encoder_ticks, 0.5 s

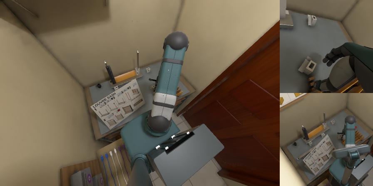R joints 42 44 126 -20 14, 411 -284 901, 2 18 -98, 60 -79 -13, 52, tips 15 14 124, 24 80 125, 6 80 125. Torso joints 759. Base. Camera -1 140 1695, 45 -25 -86, -49 -87 0
2524,2545,3485,1819,2205,52,15,14,124,24,80,125,6,80,125,759,0,0,2048

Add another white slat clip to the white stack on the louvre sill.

2508,2588,3441,1821,2204,52,15,13,124,23,80,125,7,80,125,759,0,0,2048
